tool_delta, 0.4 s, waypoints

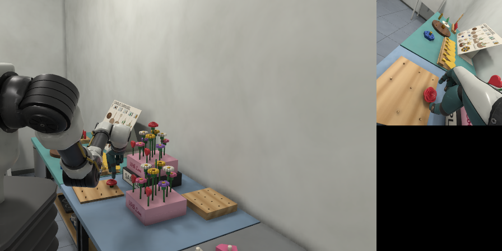R -302 511 1275, 0 100 0, -41 0 91, 36, tips 15 11 125, 15 81 125, 6 44 74, -10 40 66, -21 39 59. Base. Camera 587, 1 22 98, 100 -5 0

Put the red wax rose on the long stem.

R500499527499500500501t500500500i500500500m500500500r500500500l500500499 B500500500
